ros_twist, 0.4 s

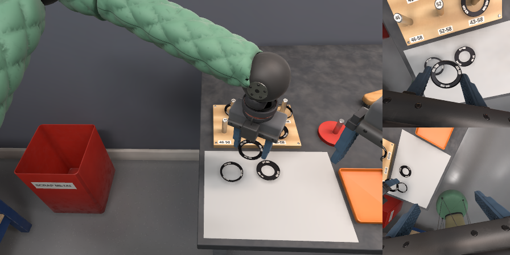R 639 -49 1109, 0 0 -100, 0 -100 0, 110. L 671 187 918, 0 0 -100, 38 -93 0, 59. Camera 341 -50 1441, 37 54 -75, 80 -60 -4

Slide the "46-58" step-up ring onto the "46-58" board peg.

right_twist: {linear: {x: 0.000, y: 0.002, z: 0.000}, angular: {x: 0.00, y: 0.00, z: 0.00}}
right_gripper: {position: 0.110}
left_twist: {linear: {x: 0.055, y: 0.218, z: 0.009}, angular: {x: 0.00, y: 0.00, z: 0.00}}
left_gripper: {position: 0.054}
